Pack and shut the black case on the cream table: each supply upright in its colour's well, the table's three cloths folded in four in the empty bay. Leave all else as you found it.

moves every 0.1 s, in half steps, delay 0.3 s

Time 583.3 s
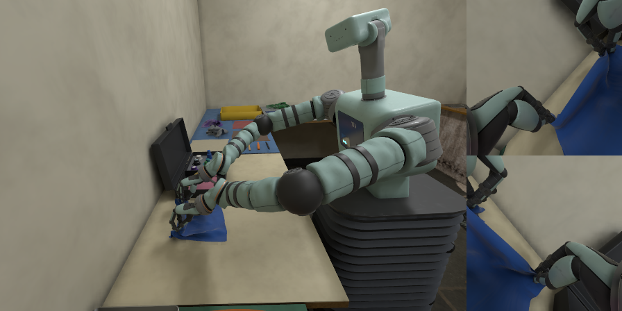C522 R448626455466594495407466488000t513531605i518542605m503544606e532571514 L452626414466594502594534496000t509458601i517466602m503457605e533563358

R488508502502496488500 L490510498499496486500
R482514501503496482500 L484514499499496482500
R482514501505496478500 L484514499499494478500
R482510499505496476500 L486512499499492474500e486490549
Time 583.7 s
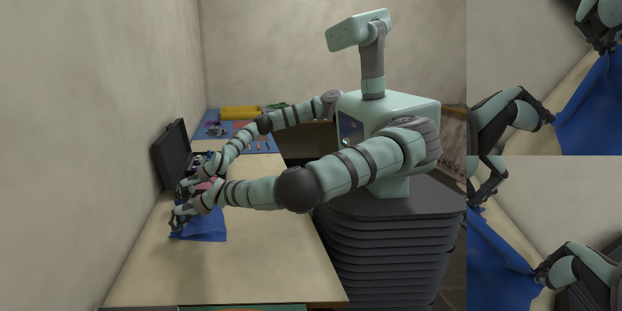C522 R447627455468595495406468487000t513531605i518542605m503544606e532570513 L452627413469595501595532497000t509458601i517466602m503456605e532563360

R486508499505496476500 L490508500499492476500
R490506500505496478500 L492506500501492480500
R496502500503496484500 L496504500501494486500
R506500502500498492500e519504417 L500502500500498490500
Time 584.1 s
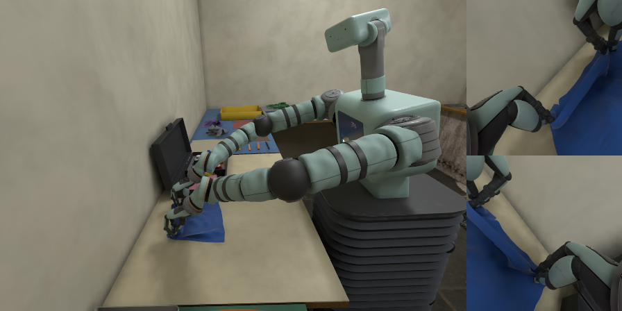C522 R443631455486599498403486482000t513531605i518542605m503543606e531568502 L448631414487599500599513502000t509458601i517467602m503456605e530561368

R512500504502500496500i496472482e512502456
Lt509471479
hold
hold
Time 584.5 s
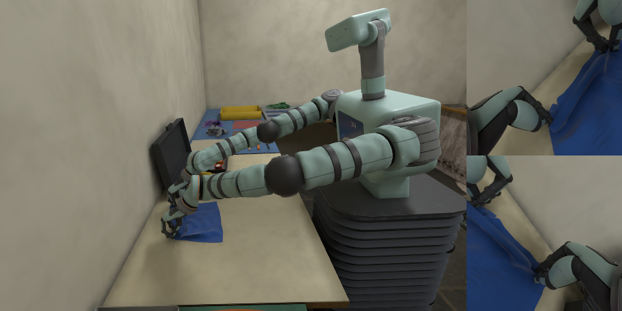C522 R441632454496600499402496480000t513531605i518542606m503543605e533569483 L447633414496600500600504506000t509457601i516471600m503456605e529562374

Li497515489
hold
Rt505538478i497476486m501489493 Lt508476484i498511492m501512493
R510500504t502517492i499495497m500503498e495504522 Lt505496497i501494502m500498499
R512502506t500489499i500518500m500517500e493504534 L502498498500498498500t503522504i503472506m500481501
R512500506500502500500t500478500i500523501m501520501e495504532 L504498496500498496500t503532504i502466505m500477501
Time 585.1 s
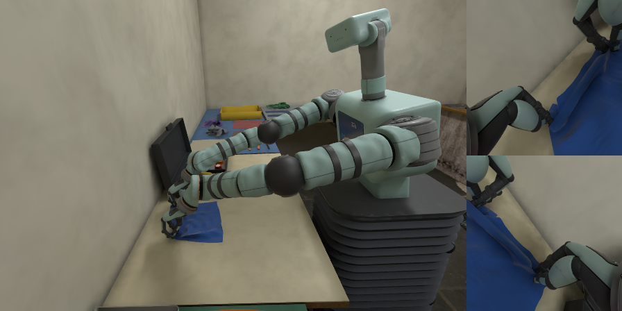C522 R442633454497600499402497480000t513531605i518542606m503543605e534569481 L447633414497600500600503505000t510457601i516470600m503456605e529562374

R512498504t500473500i499525499m501520501e495504528 L504498494500498496500t503532504i502466503m500482500
R514496503t500484500i500514499m501517500e495502524 L504498494t502521501i498474499m500491500
R514496505500502500500t500491500m500508500 L504498496500498498500t500508500i498481498m501496500
Rt500495500i500501500m500502500 L504498498t500503500i498487498m501498500
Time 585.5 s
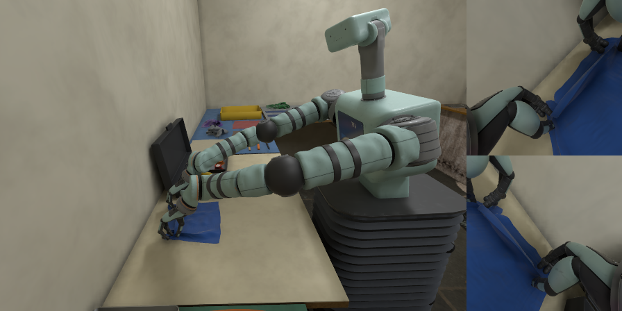C522 R442633455497600500402497481018t513525604i518555606m503556605e533570486 L447633413498600500600502506012t511470604i519451605m503441606e529562374

Li499494499
Rt500498500 Li499499500
Li500502501
R508496500t500501500 Li500504501
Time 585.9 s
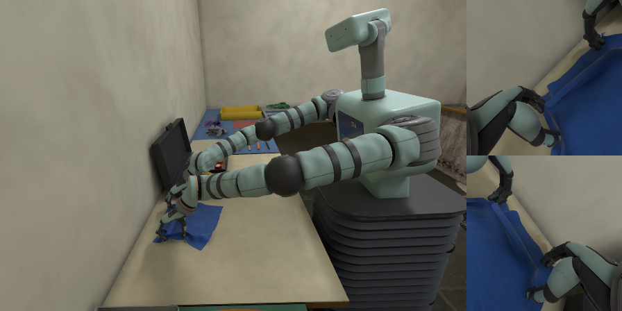C522 R443633455497600500402497482048t513508604i518569605m504570605e532569491 L447633412500600500600500507050t513490605i517422603m504431606e529562374

Lt500495499i501506501m500502499
Rt500505500i500497500m500499500 Lt501488499i501511501m500504499
Rt501511500i500493500m500496500 Lt501481497i501515500m500507499
Rt501515499i500491499m500495499 Lt501486498i500511500
Rt500511499m500495499 Lt500494499m500505500
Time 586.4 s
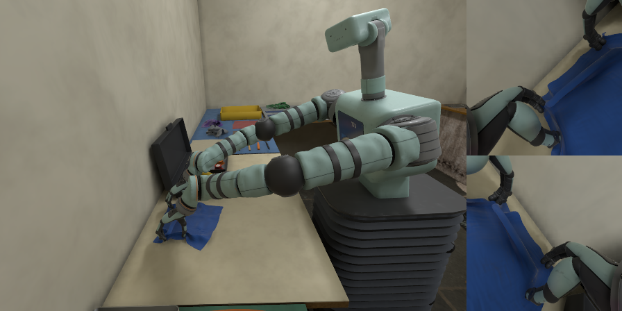C522 R443633455497600500402497482049t513507604i518569605m504569605e532569491 L447633412500600500600500507049t513490605i517424604m504431605e529562374

Rm500496500 Li500503500m500504500
R506496502t500501500i500498500m500496500 Lt500502501i500501500
Rt500499500 Lt500503501m500502500
Rm500498500
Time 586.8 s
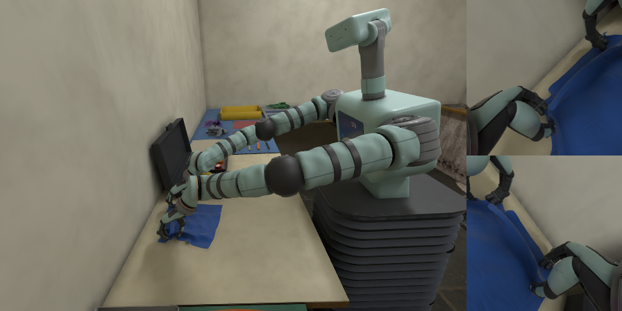C522 R443633455497600500402497482032t513518604i517561605m504565605e532570491 L447633412500600500600500507023t514473602i517438605m504438604e529562374

Rt500498501 Lt499503501
hold
Li500499501
R508494502 Lt500501500
R510488502500502500500t500498500i500501500 L504490498t500502500
R512478502500504500500t500497500i500503501m500502501 L506480496500502500500t500505501m500497501
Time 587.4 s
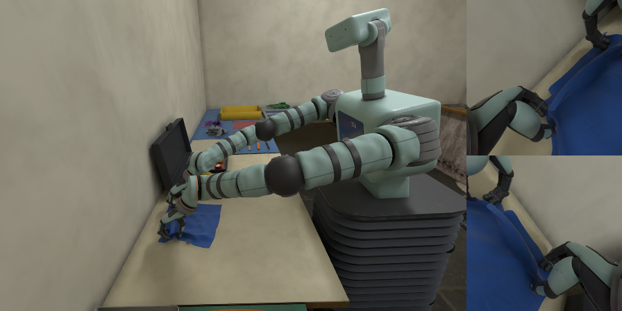C522 R443634455497600500402497482026t513520604i517558604m504560605e532570491 L447633412500600500600500507024t513477604i517439605m504442604e529562374

R518458507500508500500t500497500i500504501 L510464492500504500500t500506501m500496501
R530446509498512500500m500502500 L516450491498506500500t500505500
R544448512498514498500 L525448483498508500500
R551456514500516496500t500499500 L533456477500508498500
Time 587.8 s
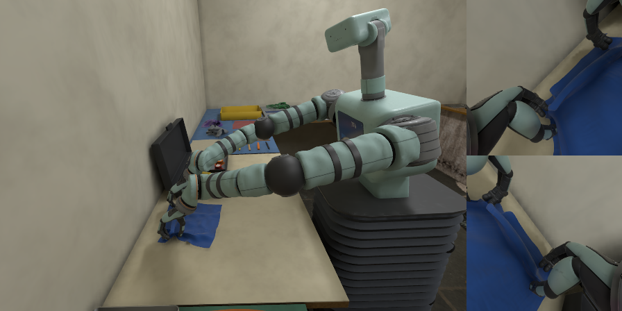C522 R444632455497600500401497483029t513519604i517559605m504560605e531568494 L447632412500600500600500507027t513479604i517438606m504441605e529561373

R552464512500514496500 L533462477502506498500
R544472510500512496500 L529470481500504500500e509474468
R532480507500508496500 L521478487
R520486507500506496500 L512484492500502498500
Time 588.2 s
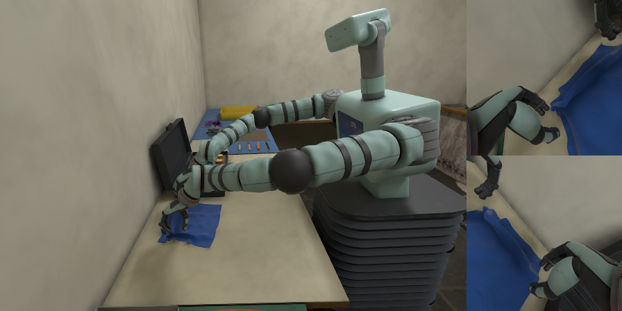C522 R452622457497600500400497494033t513517604i517562605m504562605e529560509 L452622408500600499600500502033t512484604i517438606m504438605e530554363

R510492502 L508492496
hold
hold
L502496500
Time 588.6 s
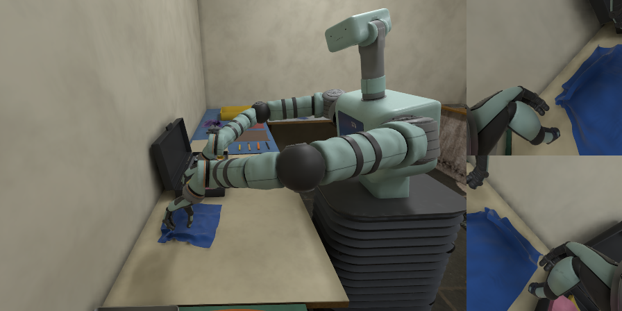C522 R458617459499600500400499501033t513516604i517562605m504562605e530557515 L456618405500600500600500499034t512484604i517438606m504438605e532549357

hold
hold
L502496502
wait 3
L498498504500498500500t500502501i500498500m500497500
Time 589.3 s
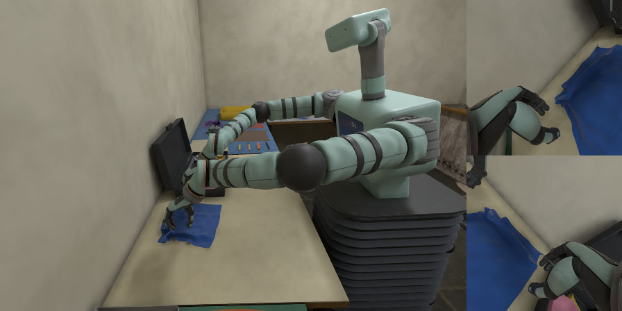C522 R459617459500600500400500501033t513516604i517562605m504562605e530557515 L456617405500600500600500499034t512484604i517438606m504438605e532549357

L492502510500494502500
L479510521500488502500t500501500
L469516527500482504500
L465518531498480504500
L467518531498480504500
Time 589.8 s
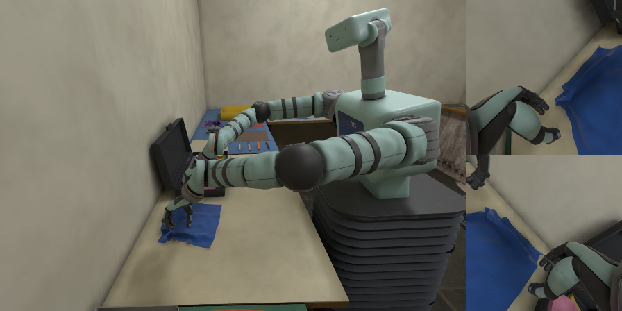C522 R459617459500600500400500501033t513516604i517562605m504562605e530557515 L455618406500600500600500501037t512486605i517436606m504436605e531550358

L473524529500482506500
L479530523500484504500
L489534514500490502500
L498534506500496502500
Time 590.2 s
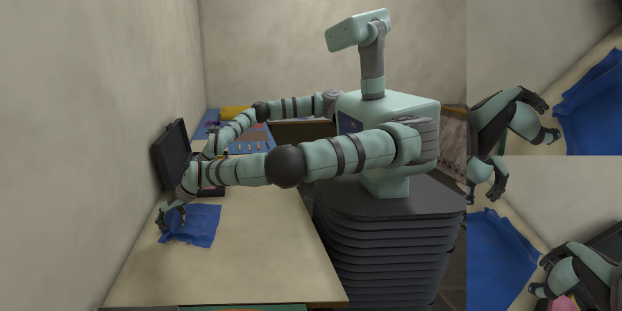C522 R459617459500600500400500501033t513516604i517562605m504562605e530557515 L447623412499600499599502515037t512486604i517436606m504435605e528555372

L502524502
L504514498
L504504498
hold
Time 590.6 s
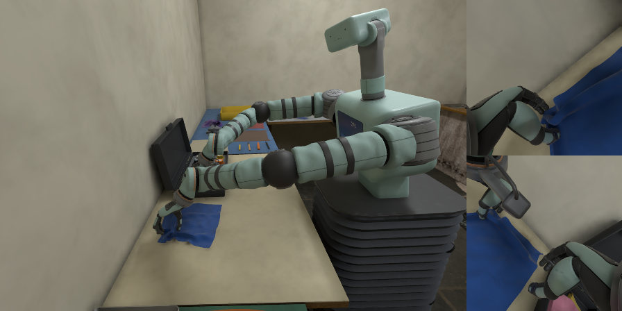C522 R459617459500600500400500501033t513516604i517562605m504562605e530557515 L443630416497600499597503523037t512486604i517436606m504435605e528562383

hold
hold
hold
L506496498
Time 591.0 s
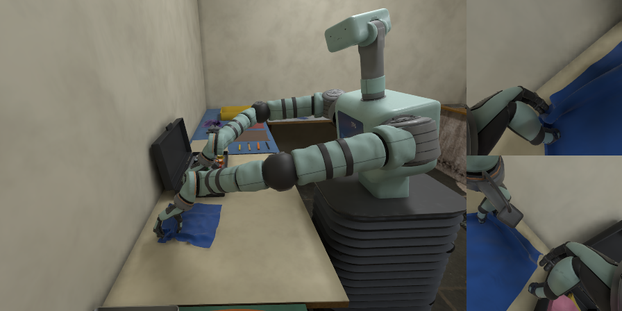C522 R459617459500600500400500501033t513516604i517562605m504562605e530557515 L443633416497600499597503523037t512486604i517436606m504435605e528564384

hold
L506496498
hold
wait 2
L506496500
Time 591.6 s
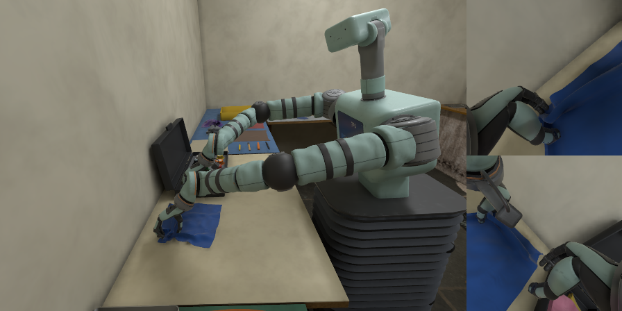C522 R459617459500600500400500501033t513516604i517562605m504562605e530557515 L444633415497600499597503523037t512486604i517436606m504435605e528564383

L508498500
hold
L504500498
hold
hold
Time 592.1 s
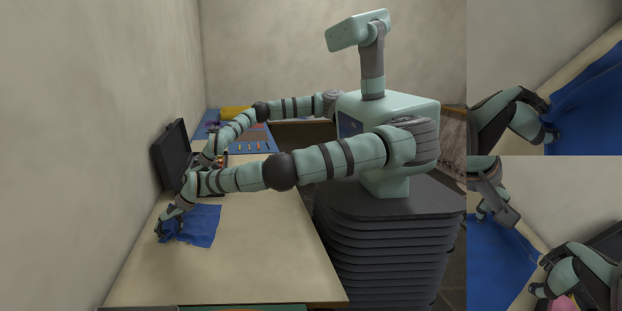C522 R459617459500600500400500501033t513516604i517562605m504562605e530557515 L444633415497600499597503523037t512486604i517436606m504435605e528564383

L504498500
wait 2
Lt501503500i500498500m500498500
Lt501509500i500492500m500493500
L506500498t501517500i500487500m500488500
Lt501524499i500483500m500484500
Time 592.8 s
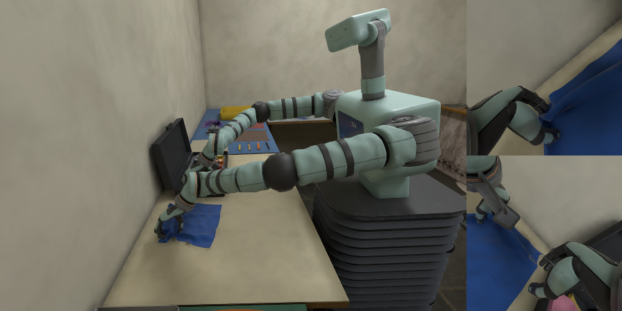C522 R459617459500600500400500501033t513516604i517562605m504562605e530557515 L444633415497600499597503523037t512486604i517436606m504435605e528564383

Lt501527495i500486500m500483500
L504498500t501521493i500489498
Lt501513494
Lt499498501i500497499
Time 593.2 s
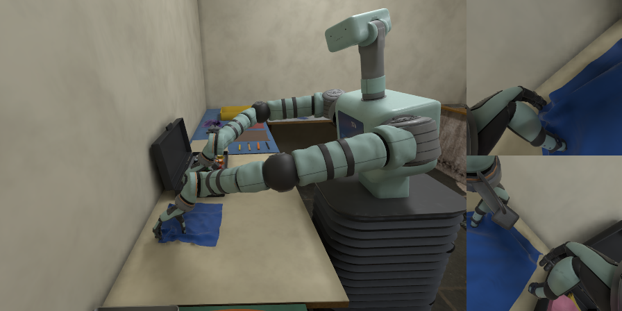C522 R459617459500600500400500501033t513516604i517562605m504562605e530557515 L444634415497600499597503523073t513505605i518419606m504420606e528564383

L504496498t499491504
L504498498t499490504
L506498498
L506498498
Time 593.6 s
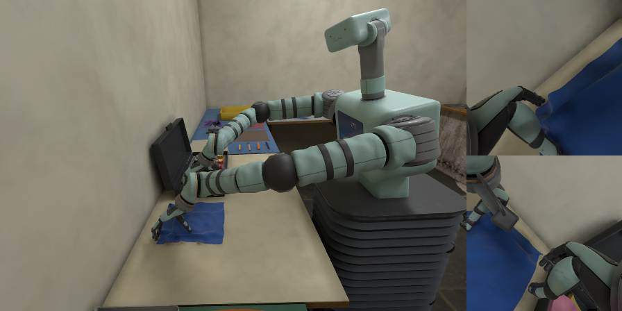C522 R459617459500600500400500501033t513516604i517562605m504562605e530557515 L444634415497600499597503523080t513518600i517414605m504412606e528564383

L504500496t500497502
hold
Lt499496502
L506500498t499496501
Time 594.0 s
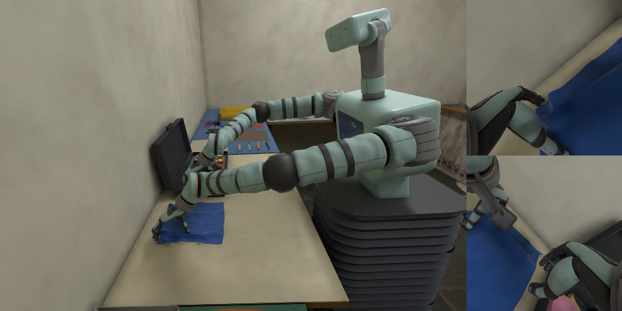C522 R459617459500600500400500501033t513516604i517562605m504562605e530557515 L444634415497600499597503523080t513512603i518413605m504412606e528564382

L506500496
hold
hold
L506498498
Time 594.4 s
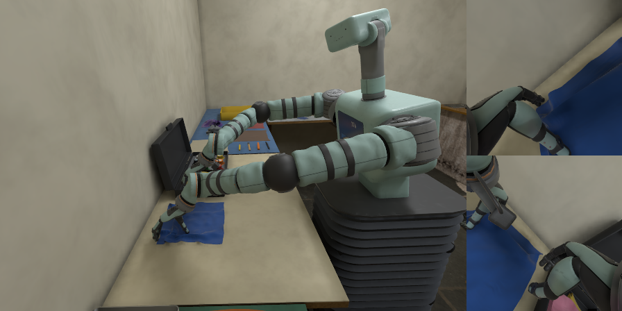C522 R459617459500600500400500501033t513516604i517562605m504562605e530557515 L445634415497600499597503523080t513510603i518413605m504412606e528564382

L506500496t498497501
hold
L504500496
L504500496
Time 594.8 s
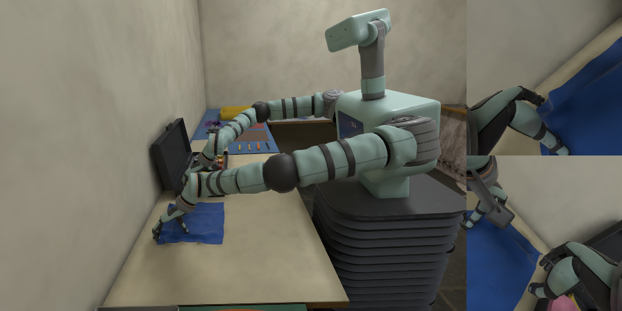C522 R459617459500600500400500501033t513516604i517562605m504562605e530557515 L445634414497600499597503523080t513509603i518413605m504412606e528564381

L504500496
L504502496
L504502496
hold
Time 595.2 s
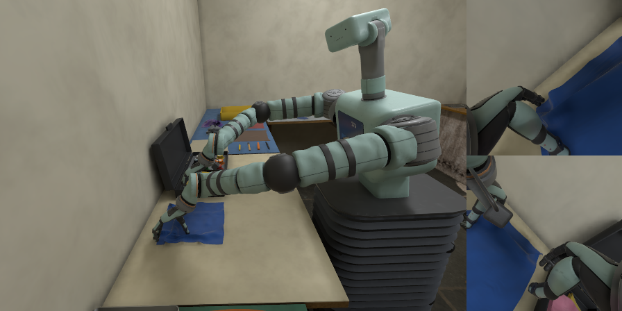C522 R459617459500600500400500501033t513516604i517562605m504562605e530557515 L445634414497600499597503523080t513509604i518413605m504412606e528564381

L504500498
R502496500
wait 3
L504494498t498498501
L504488498500502500500
L506474498500506498500t499500500
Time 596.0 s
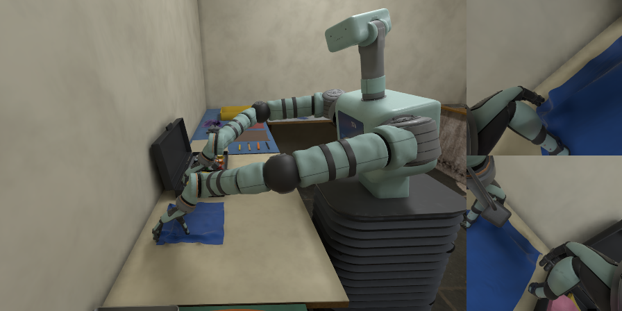C522 R459617459500600500400500501033t513516604i517562605m504562605e530557515 L445634414497600499597503523080t513509604i518413605m504412606e528564380

L510462496500508498500t501502500
L514464495500510498500
L518472493500510498500
L518480495500508498500
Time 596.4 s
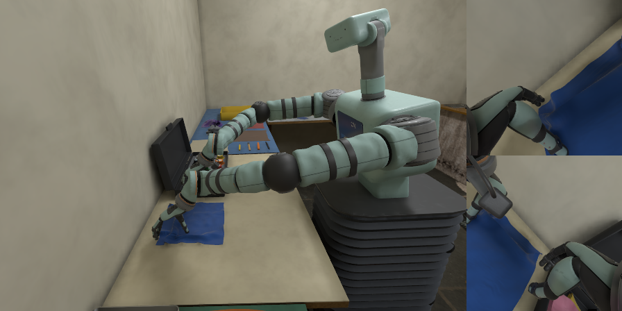C522 R458617459500600500400500501033t513516604i517562605m504562605e530557515 L446630413498600499598502520080t511508604i518413605m504412606e528562378

L512488496500506498500
hold
L504496500
L504496500
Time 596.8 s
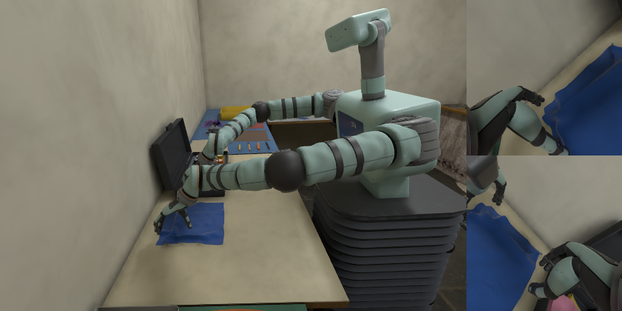C522 R459617459500600500400500501033t513516604i517562605m504562605e530556515 L449626412499600499599501514080t512509603i518413605m504412606e528558372

hold
Lt500493501i500503501m500502500
R502502498 L508496498500502500500t500488501i500508501m500507500
R502506498 L516496499500506500500t500485501i500511501m500511500
R504514496 L526496497500510500500t500488500i500510500m500511500
R504522492 L534494495500512500500t500489500i500508499m500511500
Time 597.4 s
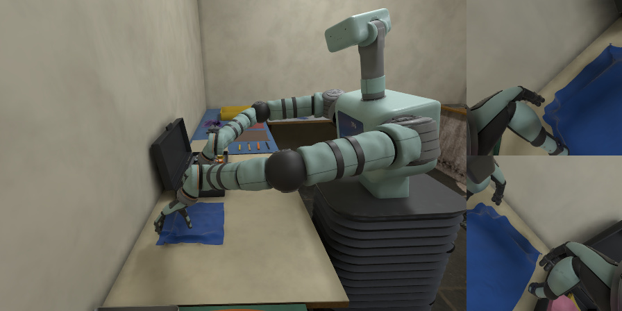C522 R459617459500600500400500501033t513516604i517562605m504562605e530557515 L449625412500600499599500513080t512508604i518413605m504412606e528557371

R502522492 L534494493500514500500i500508499m500512500
R502518494 L530496495502512498500t500493500i500509500m500512500
R502514496 L522496497502508498500t500495500i500505500m500505500
R502508498 L514496499500506500500i500505500m500505500
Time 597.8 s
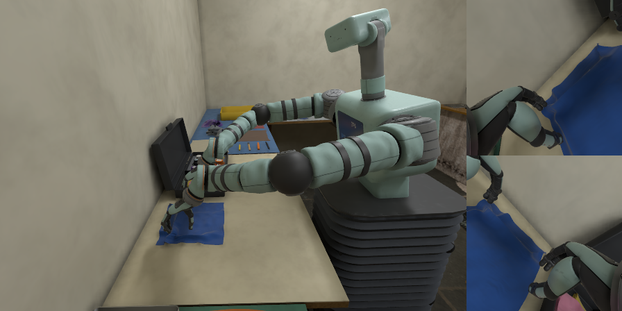C522 R459622458500600500400500501033t513516604i517562605m504562605e530559513 L454625411499600499600501505050t512491605i517428606m504427606e530556365

L508496500t501497499m500502499
Lt501484497i500512498m500507498
Lt500497500i500503500m500502500
Lt500503500i500499500m500500501
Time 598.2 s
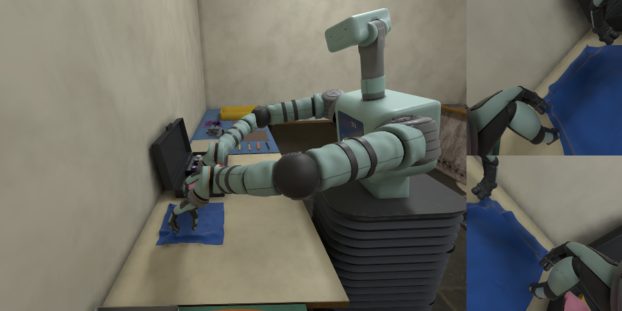C522 R458625457500600500400500501033t513516604i517562605m504562605e530561512 L458625411500600500600500499037t512485605i517435605m504436606e531555360

Lt500508501
hold
hold
hold
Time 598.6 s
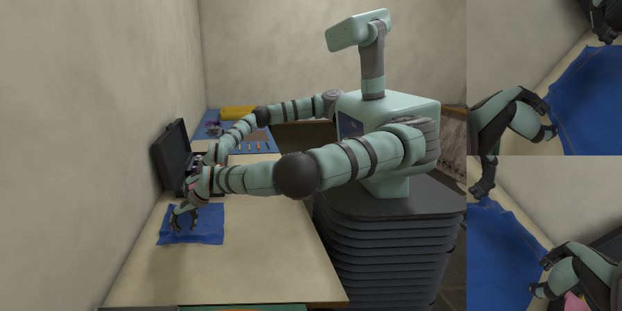C522 R458625457500600500400500501033t513516604i517562605m504562605e530561512 L458625411500600500600500499029t513481604i517439605m504438605e531555360

hold
hold
L502498502
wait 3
R502500500500496500500 L504500502500502500500
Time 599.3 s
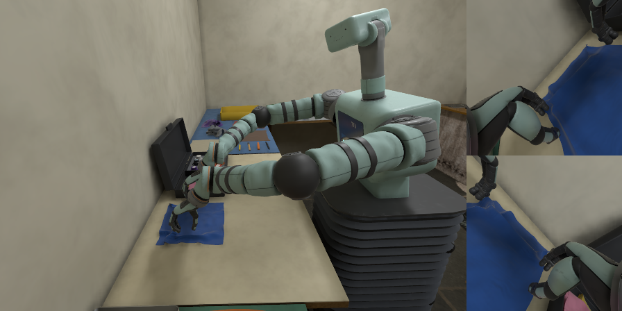C522 R458625457500600500400500501033t513516604i517562605m504562605e530561512 L458625411500600500600500499033t513484604i517438605m504438606e531555360

R502506498500492502500 L506506506500504502500
R500516498500488504500e500508494 L506516510500508502500e498510510
R498524498500484504500 L506522512500510502500
R500524498 L506522508500508502500
R504520500500496500500 L504522502
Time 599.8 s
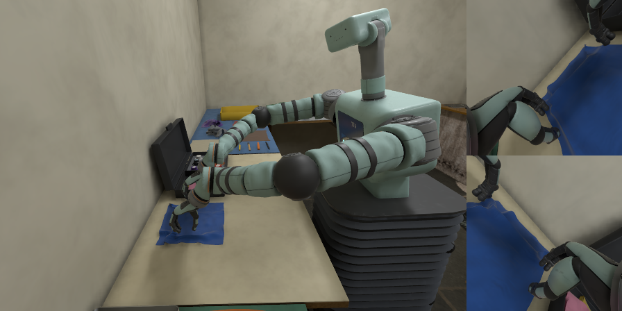C522 R458626456500600500400500498033t513516604i517562605m504562605e530562512 L458626411499600500600501498033t513484604i517438605m504438606e531556360

R504512500 L502514500
R502506500 L502506500
L504502500
R504498502
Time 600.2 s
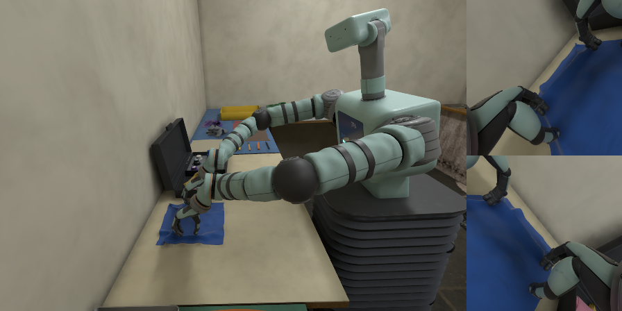C522 R458632456498600500400498491033t513516604i517562605m504562605e530564511 L459632413498600500600502492034t513484604i517438605m504438606e531559361

hold
hold
hold
R502500500 L502498500
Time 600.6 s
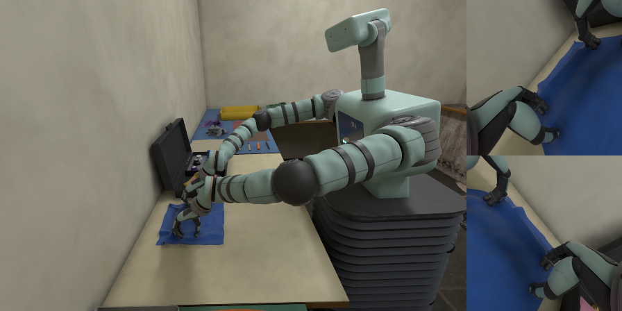C522 R458633456498600500400498490033t513516604i517562605m504562605e530565511 L459633413498600500600502492034t513484604i517438605m504438606e531560361

R502502500 L502500500
R502502500 L502502502
R504502500 L502502502
R504502502 L504504500
R502504502 Lm500499499
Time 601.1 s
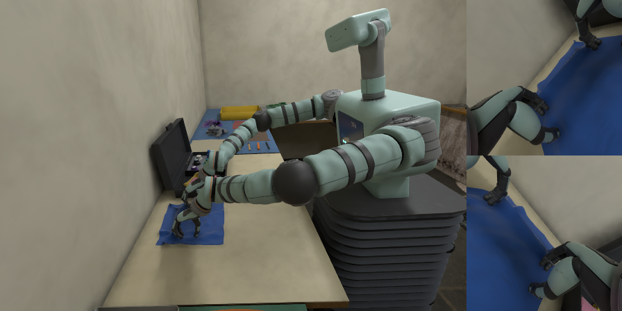C522 R458633456498600500400498490033t513516604i517562605m504562605e530566511 L459633413498600500600502492034t513484604i517438605m504438606e531560362

L502504500
Lt500500501m499499500
hold
R502502500
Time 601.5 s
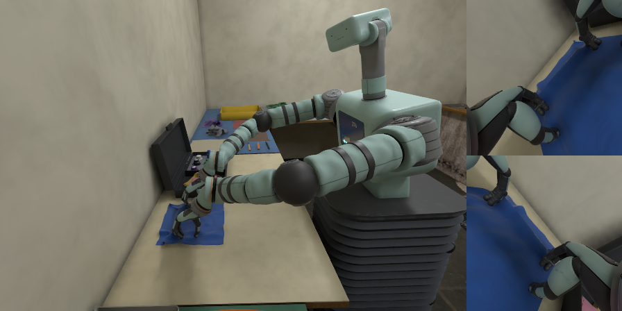C522 R458634456498600500400498490033t513517604i517562605m504562605e530566510 L459634413498600500600502492033t513484604i517438605m504438605e531560362

Rt499499501 Lm500501500
Lt500501500
hold
Rt500498500 Lt501501500
Rt500503500i500497500m500498500 Lt501497500i500502500m500503500
Rt500506500i500495500m500496500 Lt500495500i500504500m500505500
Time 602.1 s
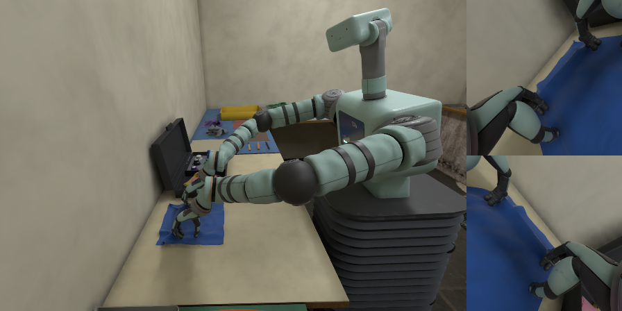C522 R458633456499600500400499490033t513517605i517562605m504562605e530566510 L459633413499600500600501492033t512484605i517438605m503437605e531560362

Ri500494500m500496500 Li500504500m500505500
Rt500506500i500494500m500496500 Lt500495500i500504500m500505500
Rt500506500i500494500m500496501 Lt501495500i500504500m500505500
Rt500505500i500494500m500496501 L500502498t501495500i500504500m500505500
Rt500505500i500494500m500495500 Lt501495500i500504500m500505500
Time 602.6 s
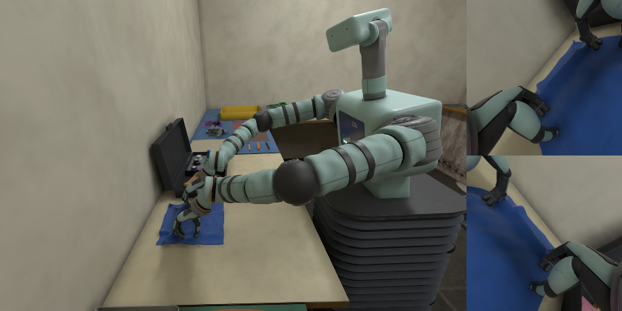C522 R458633456499600500400498490026t513520605i517558606m504559605e530566510 L459633413499600500600501492027t512482605i517441605m503442605e531560362

Rt500506500i500494500m500494500 Lt500495500i500504500m500505500
Rt500506500i500494500m500494500 L502504500t500495500i500504500m500505500
Rt500506500i500494500m500494500 Lt500495500i500505500m500506500
R502502500t501507499i500493499m500494499 Lt500494500i500505500m500506500
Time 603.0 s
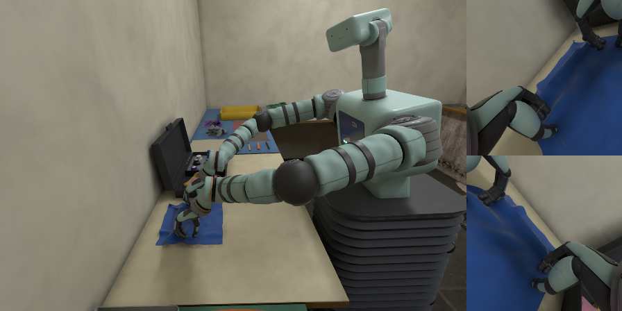C522 R458633456498600500400498490015t512525605i517551606m504554606e530566510 L459633413499600500600501492018t513478605i517445605m503448605e531560362

Rt501508499i500493498m500493499 Lt500494500i500505500m500506500
Rt500503499i500493498m500493499 Lt500493499i500505500m500506499
Ri500498499m500494499 L502502498t500493499i500505500m500507499
R502504502m500494499 Lt500493500i500505500
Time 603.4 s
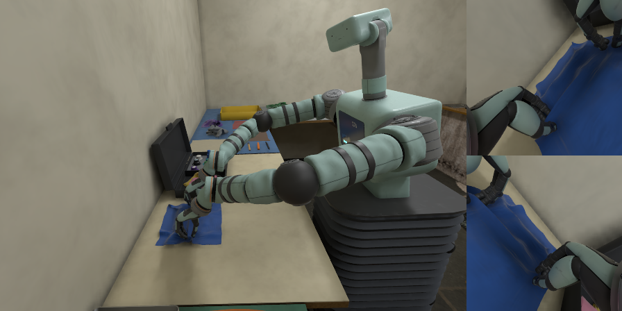C522 R458633456498600500400498490005t512529605i518545606m504548606e530566510 L459633413498600500600502492009t512474605i517451605m503454606e531560362

Rt501505499i499497499m500499499 Li500506499
Rt502521493i498488495m500495497 L502504500t500499499i500507498
R504502502t505535482i497479488m501490493 Lt501487496i499509497m501506498
Rt508543473i498472482m501486491 L502504498t503471487i498519491m502511494
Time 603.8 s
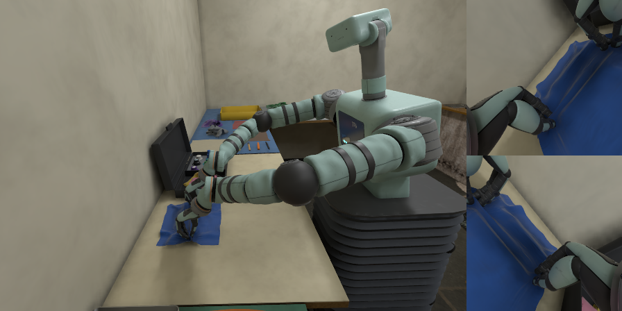C522 R458633456498600500400498490001t512528605i518542605m504543606e530566510 L459633413498600500600502492000t513469605i517455606m503459606e531560362

R502504502 Lt505458475i497527484m503515490
Rm502488493 Lt506456472i497529482m503516490
hold
hold
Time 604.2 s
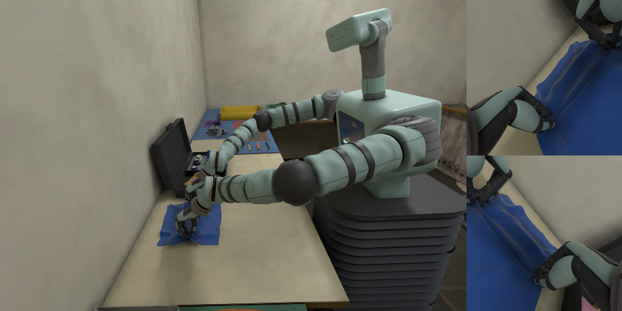C522 R458633456498600500400498490000t511531605i516542605m502541604e530566510 L459633413498600500600502492000t513469606i518457606m503460606e531560362

Ri496472482 L502504498
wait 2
R502492502 L502496498
R504480502 L504482496
R506456500 L504454496
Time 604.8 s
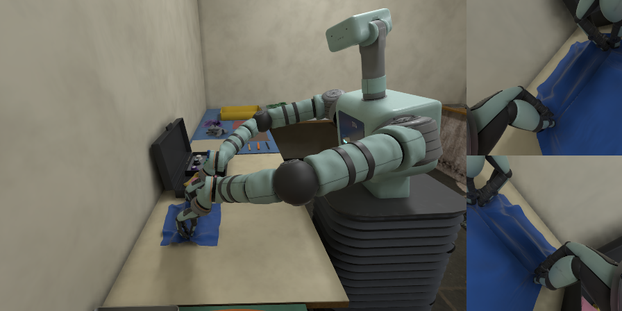C522 R458633456498600500400498490000t512531605i518542605m504541604e530566510 L459633413498600500600502492000t513468605i518457606m503460606e531560362

R508432500500500498500 L508432498t506458472
R512420498t508534476i497478485 L512424498500500498500
R514422497t508533477i496478485m501489494 L512424496m503516489
R522430497 L520430497
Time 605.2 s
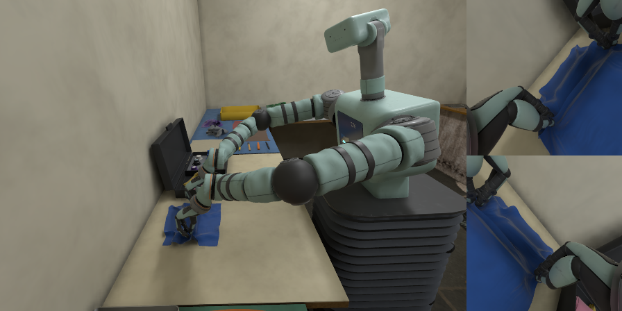C522 R458631456498600500400498491000t511536604i518540605m504538603e530563512 L459631413499600500600501492000t513467605i518458606m503460606e531557360

R534436495500502498500t505521489i498488493m501494497e499458516 L530436495500500498500e509456480
R546442496t504518492i498491495m501495498 L544440494t507463474
R556448496t504520490i498489494m500495497 L554446492
R564460495t503519490i498489494m498495497 L562458497
